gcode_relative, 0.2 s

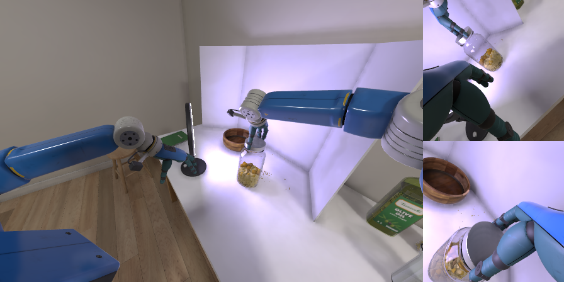R 683 -28 1004, 0 1 -100, 87 -49 0, 85, tips 15 -6 125, 20 95 127, 4 93 126. L 454 231 962, 0 0 -100, -65 76 0, 96, tips 15 12 123, 21 -106 124, 4 -106 125. Base. Camera 137 25 1344, 81 22 -55, 26 -97 0

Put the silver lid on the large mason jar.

T1 G91 G1 X-0.1 Y-0.3 Z-0.3 A-0.5 B0.2 C-15.3 S69.9
